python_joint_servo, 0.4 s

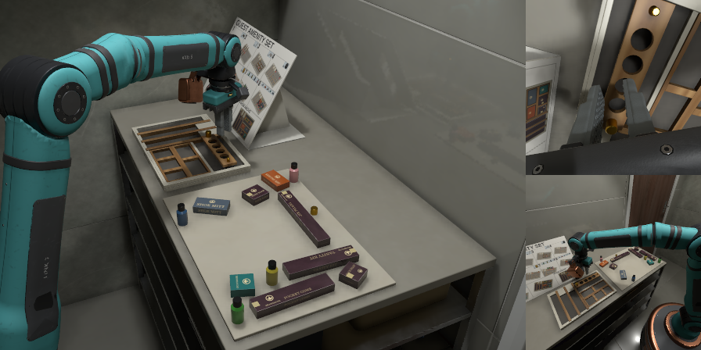R joints -44 16 87 0 77 -83, 601 527 91, 0 0 -100, -80 -60 0, 21. Camera 311 -718 744, 26 81 -53, 95 -30 1
arm.servo_j([-0.772, 0.277, 1.524, 0.003, 1.336, -1.443])
arm.gripper.move(0.021)

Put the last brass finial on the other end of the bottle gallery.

arm.servo_j([-0.633, 0.219, 1.602, -0.003, 1.315, -1.807])
arm.gripper.move(0.029)
